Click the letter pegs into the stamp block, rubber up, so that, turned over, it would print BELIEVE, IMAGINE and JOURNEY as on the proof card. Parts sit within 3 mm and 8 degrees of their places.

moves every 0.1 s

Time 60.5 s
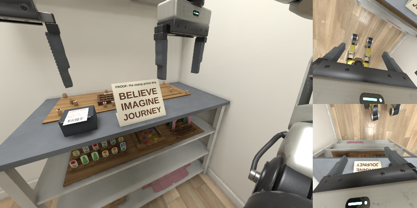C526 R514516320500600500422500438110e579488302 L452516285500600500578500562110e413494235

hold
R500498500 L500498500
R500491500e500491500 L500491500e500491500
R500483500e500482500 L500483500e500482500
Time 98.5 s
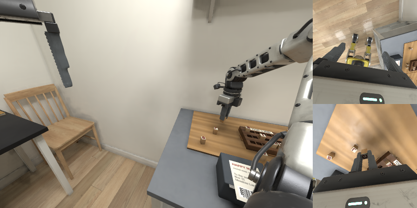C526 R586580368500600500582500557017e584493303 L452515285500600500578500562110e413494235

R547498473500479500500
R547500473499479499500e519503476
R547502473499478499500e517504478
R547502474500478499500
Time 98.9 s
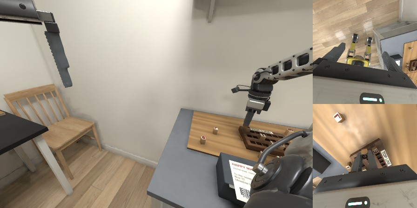C526 R607580356500600500561500580017e593495292 L452515285500600500578500562110e413494235

R545501474500479500500
R538501478500483500500
R529501484500487500500
R515503491499493499500
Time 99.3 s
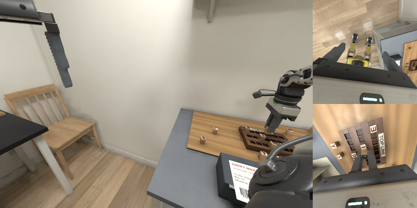C526 R623580347499600500538500592017e600498284 L452515285500600500578500562110e412494235

R505505497
hold
R500501500500500500500
hold
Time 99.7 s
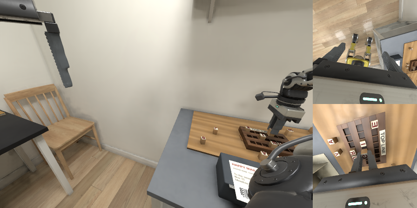C526 R624582346500600500536500593017e600499284 L452515285500600500578500562110e412494235

hold
R499506500
R499511500
R500513500
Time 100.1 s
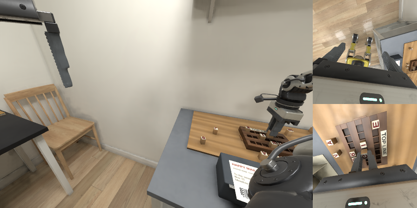C526 R624585346500600500537500593017e601500284 L452515285500600500578500562110e412494235

R500512501
R500510500
R500509500
R500509500
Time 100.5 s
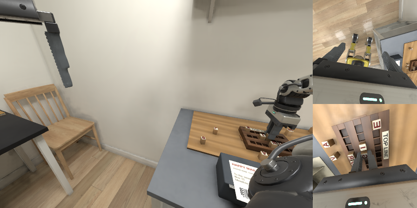C526 R624589346500600500537500593017e601501286 L452515285500600500578500562110e412494235

R500510500
R500509500
R500509500
hold
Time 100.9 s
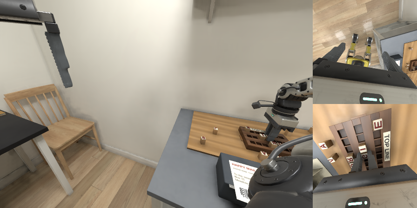C526 R624591346500600500537500593017e602503287 L452515285500600500578500562110e413494235

R500505500
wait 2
R500502500
R500500500500500500514
R500499500500500500511
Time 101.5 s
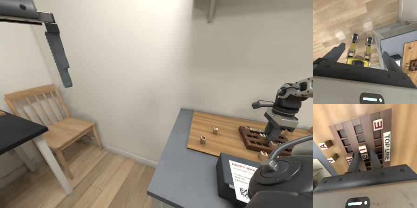C526 R624591346500600500537500593031e602503286 L452515285500600500578500562110e412494235

hold
hold
R501498500
R501487500
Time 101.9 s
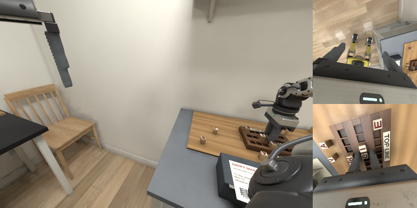C526 R624590346500600500537500593028e602502286 L452515285500600500578500562110e412494235

R498476501500500500504
R487480505
R473491510
R459496515500501500500
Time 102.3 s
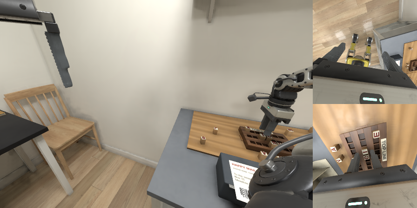C526 R616583349500600500537500593032e599499285 L452515285500600500578500562110e412494235

R449496519
R445497520500501500500
R444500520
R444503520500501501500e484497523
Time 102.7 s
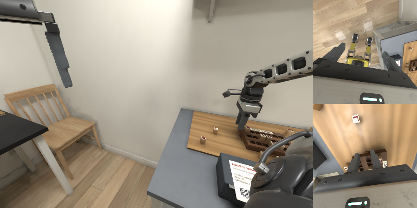C526 R593583358501600500538500593032e594495292 L452515285500600500578500562110e412494235

R445504520e483499524
R454505517500501501500e486501521
R466505512
R482505507
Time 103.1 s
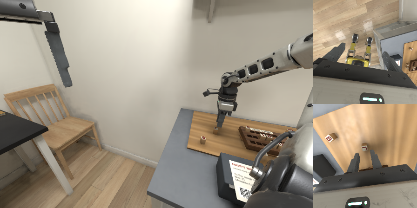C526 R575585364500600500539500592032e587495301 L452515285500600500578500562110e413494235

R494505503
hold
hold
hold
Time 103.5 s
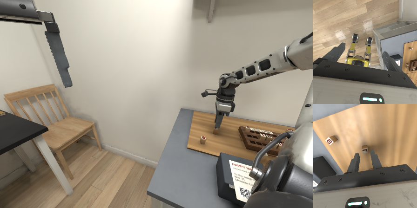C526 R575586364500600500539500592032e587496303 L452515285500600500578500562110e413494235

R501508500
R501516500
R500520499
R500518500
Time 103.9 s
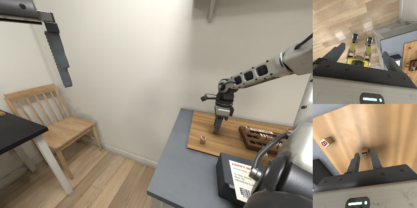C526 R575592364500600500539500592032e588498304 L452515285500600500578500562110e413494235

R500513500
R500506500500500500477
hold
R500500500
hold
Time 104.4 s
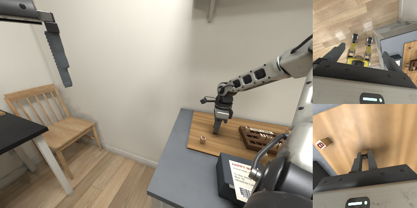C526 R575594364500600500539500592017e588500306 L452515285500600500578500562110e413494235

R500499500
R500490500
R501478500500502500500
R505469499501509500500
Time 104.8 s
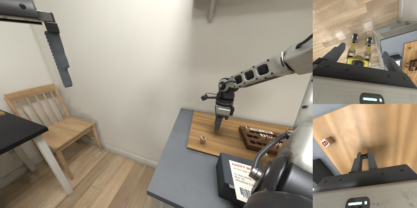C526 R575588364500600500542500591017e588498304 L452515285500600500578500562110e413494235

R511468498500517500500
R518478497499527500500
R523490496500534500500
R525497496500537500500e492491497
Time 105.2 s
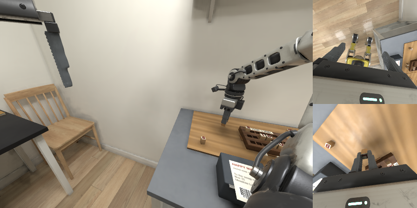C526 R583580363499600500575500566017e586492299 L452515285500600500578500562110e413494235

R525497496500537499500
R524498496500537499500
R524498496500537500500
R524499495500537500500
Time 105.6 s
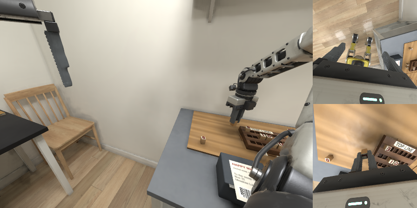C526 R594579361500600500599500516017e583489299 L452515285500600500578500562110e413494235

R524499495500537500500
R524499496500537499500
R525499496500538499500
R525500496500538500500
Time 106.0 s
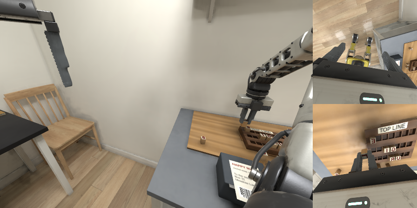C526 R604579359500600500592500461017e582489300 L452515285500600500578500562110e413494235

R524500496500537500500
R524501495500537500500
R524502495500537500500
R524502495500537500500
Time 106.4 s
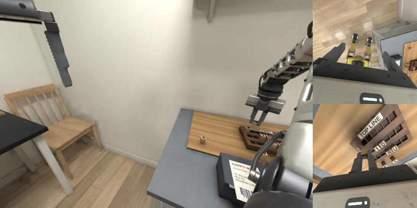C526 R615579357500600500557500418017e581490302 L452515285500600500578500562110e413494235

R524502496500537500500
R525502496500537500500
R525502496500537500500e500510512
R524501496500538500500
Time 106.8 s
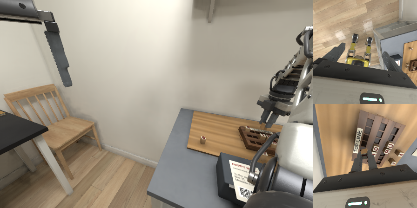C526 R625580355500600500505500400017e581494306 L452515285500600500578500562110e413494235

R523500496500536499500
R520500496500530499500
R515500497500523500500
R508502498500513500500
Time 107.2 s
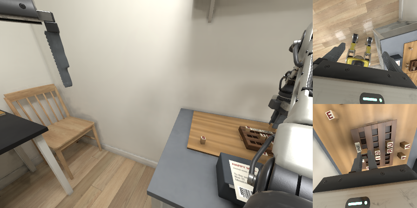C526 R633580354500600500465500406017e582498309 L452515285500600500578500562110e413494235

R502504500
R500504500
hold
hold
hold
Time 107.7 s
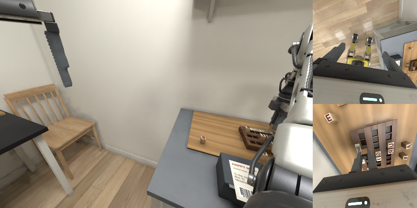C526 R633582354501600500464500407017e583499310 L452515285500600500578500562110e413494235

R499505500
R499510501
R500513500
R500512500
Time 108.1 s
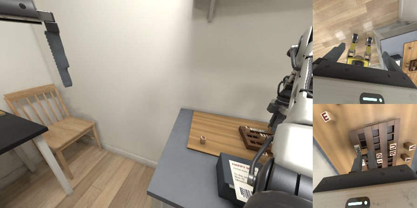C526 R633586354501600500464500407017e583500310 L452515285500600500578500562110e413494235

R500511500
R500509501
R500509501
R500509500
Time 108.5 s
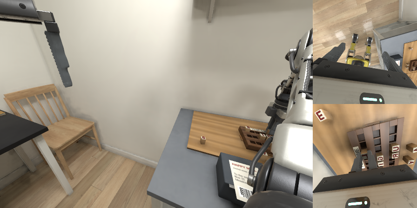C526 R633589354501600500464500407017e584502311 L452515285500600500578500562110e413494235

R500510500
R500509500
R500508500
hold
hold
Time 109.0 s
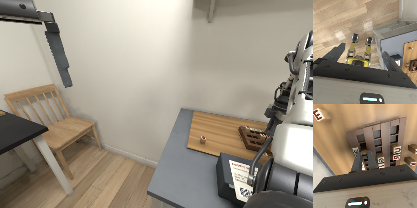C526 R633591354501600500464501407017e585503312 L452515285500600500578500562110e413494235

R500502500
R500500500500500500515
R500499500500500500511
hold
